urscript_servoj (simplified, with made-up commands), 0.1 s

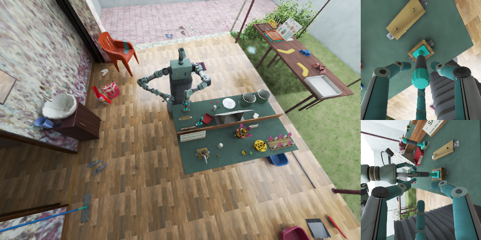R joints 34 76 -42 131 -85 35 -19, 422 -186 222, 40 81 -42, -48 -20 -85, 48, tips 0 -32 146, 28 16 146, -27 16 146. L joints 104 10 -108 93 -102 88 -46, 480 -8 166, 0 0 -100, -16 -99 0, 48, tips 0 32 146, 27 -17 146, -29 -15 146. Torso joints 370. Base. Camera 1392 -296 1570, -44 10 -89, 19 98 2
right: servoj([0.6003, 1.3340, -0.7330, 2.2826, -1.4845, 0.6135, -0.3313])
right: rq_move(169)
right: set_thumb([0.000, -0.032, 0.146])
right: set_index([0.028, 0.016, 0.146])
right: set_middle([-0.027, 0.016, 0.146])
left: servoj([1.8159, 0.1772, -1.8852, 1.6264, -1.7881, 1.5378, -0.7996])
left: rq_move(169)
left: set_thumb([0.000, 0.032, 0.146])
left: set_index([0.027, -0.017, 0.146])
left: set_middle([-0.029, -0.015, 0.146])
set_torso([0.370])
set_base([0.000, 0.000, 0.0000])

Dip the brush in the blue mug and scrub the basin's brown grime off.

right: set_middle([-0.028, 0.015, 0.146])
left: servoj([1.7787, 0.1757, -1.8824, 1.6245, -1.8235, 1.5340, -0.5265])
left: rq_move(168)
left: set_thumb([0.000, 0.033, 0.146])
left: set_middle([-0.028, -0.016, 0.146])
set_base([0.000, 0.000, 0.0002])
